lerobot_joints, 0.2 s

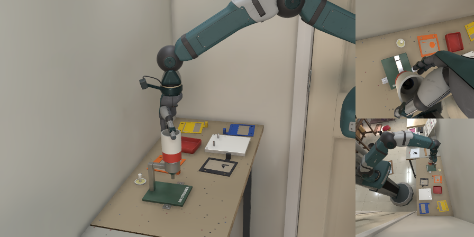R joints -32 54 67 59 78, 576 361 190, -42 44 -80, 55 -58 -60, 88, tips 15 -5 124, 24 98 125, 7 98 125. Torso joints 776. Camera -66 1324 743, 50 -78 -39, -85 -52 -4
{"j1.pos": -31.7, "j2.pos": 54.3, "j3.pos": 66.9, "j4.pos": 58.7, "j5.pos": 78.0, "grip.pos": 92, "thumb_x.pos": 15.1, "thumb_y.pos": -4.8, "thumb_z.pos": 124.1, "index_x.pos": 23.9, "index_y.pos": 98.5, "index_z.pos": 125.3, "middle_x.pos": 6.6, "middle_y.pos": 97.9, "middle_z.pos": 124.7, "t1.pos": 775.9}

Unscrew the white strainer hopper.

{"j1.pos": -32.4, "j2.pos": 51.3, "j3.pos": 72.6, "j4.pos": 56.0, "j5.pos": 106.2, "grip.pos": 91, "thumb_x.pos": 15.4, "thumb_y.pos": -4.3, "thumb_z.pos": 124.1, "index_x.pos": 23.8, "index_y.pos": 98.4, "index_z.pos": 125.3, "middle_x.pos": 6.5, "middle_y.pos": 98.1, "middle_z.pos": 124.7, "t1.pos": 775.9}
